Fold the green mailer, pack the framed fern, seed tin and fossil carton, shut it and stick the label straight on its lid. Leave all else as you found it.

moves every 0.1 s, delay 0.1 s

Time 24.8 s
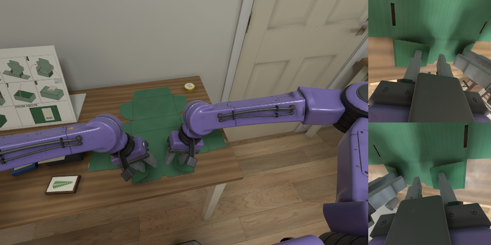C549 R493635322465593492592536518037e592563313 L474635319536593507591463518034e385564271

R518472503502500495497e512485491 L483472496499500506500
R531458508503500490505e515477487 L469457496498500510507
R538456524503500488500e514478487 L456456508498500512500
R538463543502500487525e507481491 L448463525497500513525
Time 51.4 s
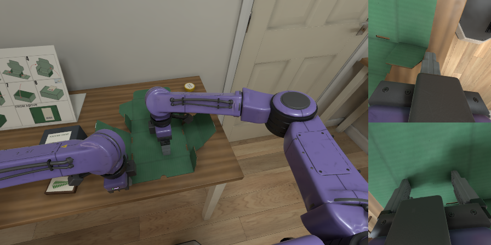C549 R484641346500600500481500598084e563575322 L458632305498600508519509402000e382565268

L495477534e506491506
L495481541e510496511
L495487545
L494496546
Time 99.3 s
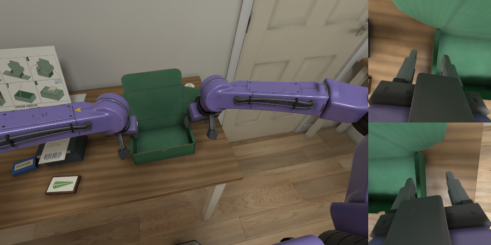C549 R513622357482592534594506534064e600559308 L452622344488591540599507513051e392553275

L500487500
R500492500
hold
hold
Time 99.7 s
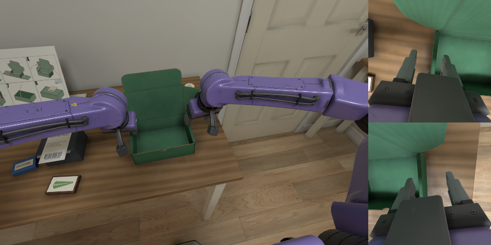C549 R513619357482592534594506533064e601558307 L452619344488591540599507513051e392551274

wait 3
R500500499 L500499499
R500499499 L500499498
hold
R500499499
hold
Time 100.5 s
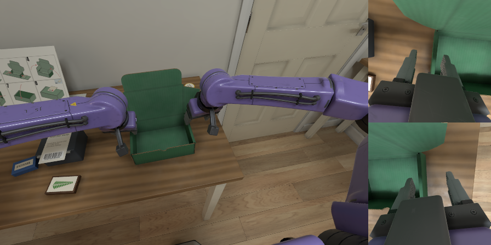C549 R513618357482592534594506534064e601558307 L452619344488591540599507513051e392551274

hold
hold
L497500497499505501497
L493500494497512502500e487509491
L486500489494522503496
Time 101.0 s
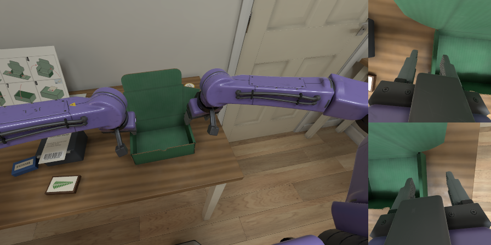C549 R513618357482592534594506534064e600558307 L452619343489591540599508509048e391551273

L480500485492530504490
L474500480490538506500
L471500477489544507494
L468500474488547507500e473517467
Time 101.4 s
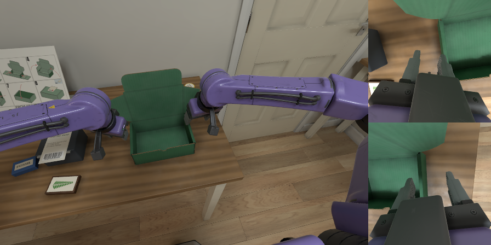C549 R513618357482592534594506534064e601558307 L445619338497594534596513474032e383556266

L467500473487549507494e476516468
L464501471487550507500e479516469
L463501470487550508494e483513472
L461502468487550508500e485512473
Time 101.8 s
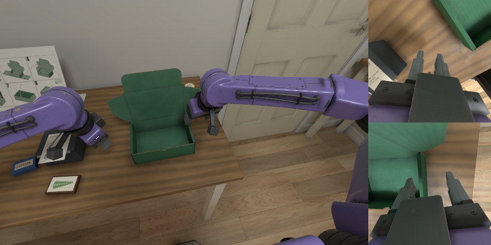C549 R513618357482592534594506534064e601558307 L434619329504598521569512429020e376560256

L458502466487550508494e487510473
L452503462487549507500e486511467
L447505458488545507500e486513462
L449509459491534505500
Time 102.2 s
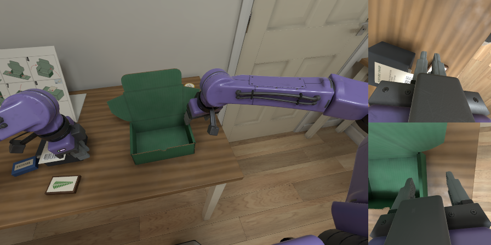C549 R513618357482592534594506534064e601558307 L421619319503600506524505403014e371564246

L454515463494522504500
L463529470
L472541477498505502500
L481543484
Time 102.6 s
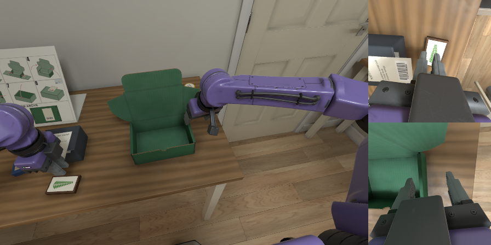C549 R513618357482592534594506534064e601558307 L408627309501600501505501400014e368569234

L487536489
L493523494
hold
hold
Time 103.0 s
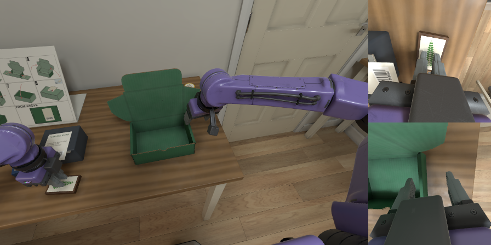C549 R513618357482592534594506534064e601558307 L405636306500600500504500400014e368571231

hold
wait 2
L499506499
L499511499
L499511498
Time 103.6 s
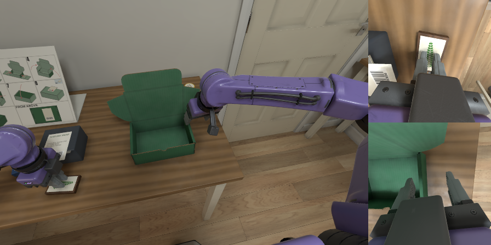C549 R513618357482592534594506534064e601558307 L405637306500600500504500400014e368572231

L500508497
L501503493500499500500
L502503488
L503504484
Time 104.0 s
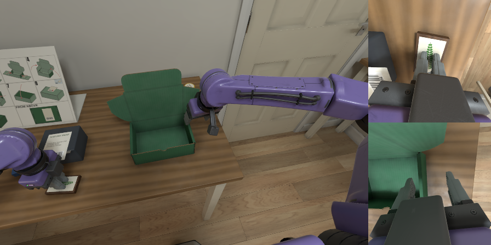C549 R513619357482592534594506534064e600558307 L404638305500600500505500400014e367572230

L504503484
L503499487
L502494492499500500533
L501493496
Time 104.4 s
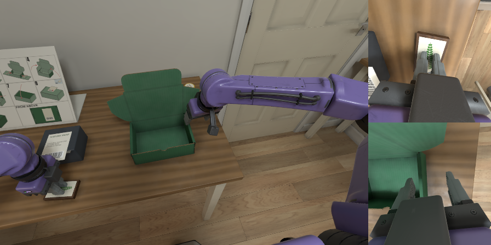C549 R513618357482592534594506534064e601558307 L405638301500600500505500400014e367573226

L500492499500500500540
L500495501500500500529
L500497502
hold
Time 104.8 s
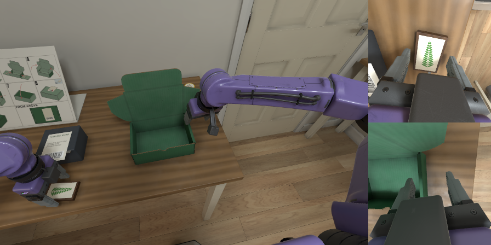C549 R513618357482592534594506534064e601558307 L405636300500600500505500400075e367572226

hold
hold
L500500500
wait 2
L500505500500501500497
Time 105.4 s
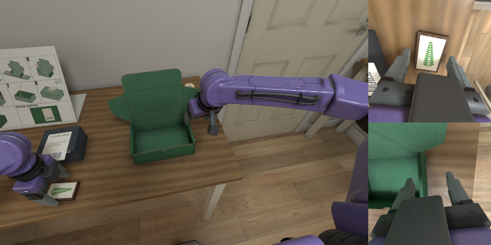C549 R513618357482592534594506534064e601558307 L406636301500600500505500400075e367572227

L500510500
L500515500
L500516500
L500512500501500500500
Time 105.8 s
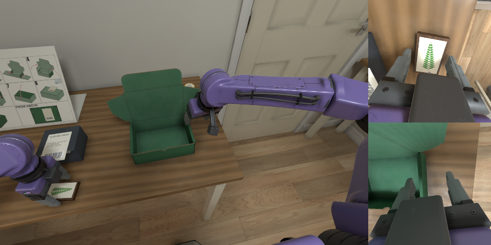C549 R513618357482592534594506534064e601558307 L405640301500600500504500400072e367573227

hold
L500503500
L500501500500500500497
hold
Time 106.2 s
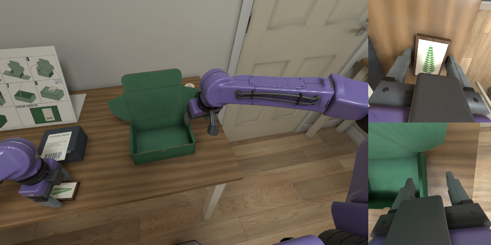C549 R513618357482592534594506534064e601558307 L406641301500600500504500400069e367573227

L500500500500500500497
hold
L500500500500500500497
hold
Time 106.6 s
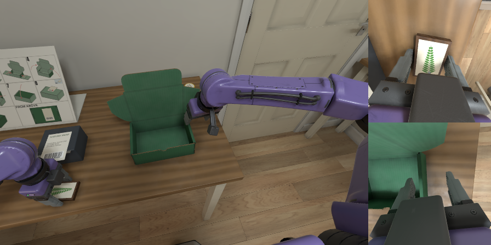C549 R513618357482592534594506534064e601558307 L406641301500600500504500400063e367573227

L500500500500500500497
hold
L500500500500500500497
hold
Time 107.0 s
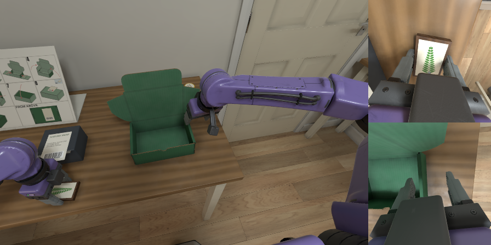C549 R513618357482592534594506534064e601558307 L405642301500600500504500400058e367573227

L500500500500500500497
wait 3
L500499500
hold
L500497500
L500493500
L501484500
L502471501500499500500
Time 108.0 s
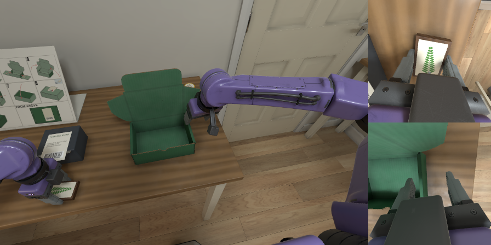C549 R513618357482592534594506534064e601558307 L406640301500600500505500400058e367573227

L505457503500496500500
L510444507500490500500
L518443513500482500500
L526453519500472500500e504484532
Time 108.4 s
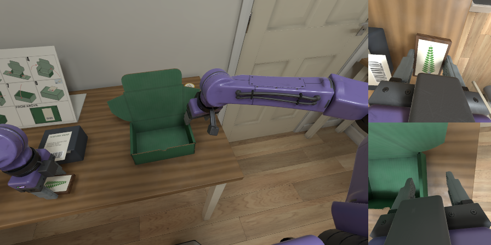C549 R513618357482592534594506534064e601558307 L408625302500600501513501401058e368570229

L534466525500463500500
L541477530500455499500
L547484534500450499500
L551488537500447499500
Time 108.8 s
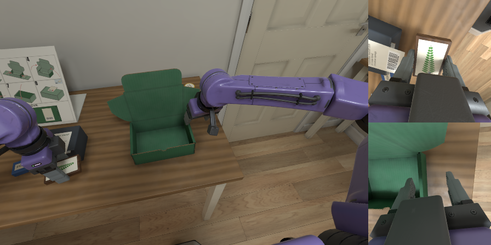C549 R513618357482592534594506533064e601558307 L419616311500600500552500415058e370563242

L555492540500445500500e529472561
L559495544500445500500e536472563
L564498547500446500500e545474565
L568501551501449500500e553477565
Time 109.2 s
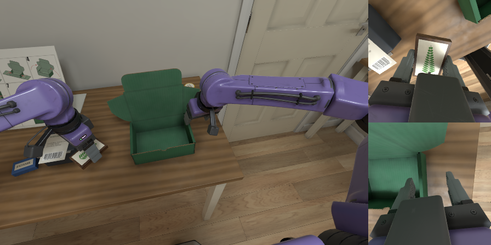C549 R513618357482592534594506533064e601558307 L436614323500600500590500456058e380555261

L570505553501452500500
L571508554501456500500
L566512549501462499500e565493550
L556516541501471499500e557501540
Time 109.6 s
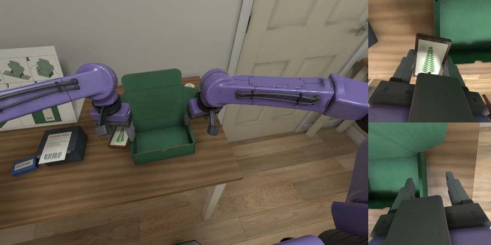C549 R513619357482592534594506533064e601558307 L457616339499600499600501503058e400549280

L542526530501481499500e542512530
L528540519e528519522
L516549510501495500500e516525516
L507552505
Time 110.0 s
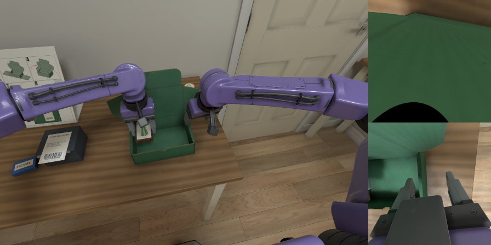C549 R513619357482592534594506533064e600558307 L468626346500600499598501520058e411553288

L503546503
L500538501
L500528500501500500508
hold
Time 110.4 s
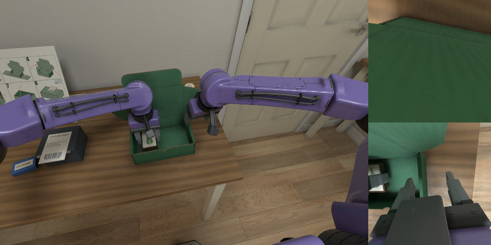C549 R513618357482592534594506534064e601558307 L469639347499600500598501520066e413559290

hold
hold
hold
hold
R508498501497502497504 L501492500
